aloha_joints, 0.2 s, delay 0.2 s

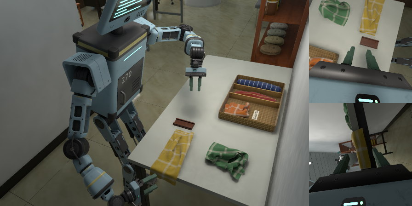R joints 16 42 -21 55 150 -74 -36, 398 -357 786, 48 88 -6, -2 -5 -100, 70. L joints 78 63 -74 124 86 -56 -30, 404 167 1004, 18 -56 -81, -98 -10 -16, 35. Torso joints 497. Base. Camera 809 -987 1825, -41 69 -60, 88 46 -7
[1.355, 1.095, -1.287, 2.172, 1.497, -0.978, -0.518, 0.32, 0.284, 0.742, -0.374, 0.969, 2.614, -1.292, -0.624, 0.64, 0.497, 0.000, 0.000, 0.000]

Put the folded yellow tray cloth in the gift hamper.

[1.354, 1.095, -1.287, 2.172, 1.497, -0.977, -0.519, 0.32, 0.292, 0.610, -0.230, 0.938, 2.468, -1.343, -0.591, 0.64, 0.497, 0.000, 0.000, 0.000]
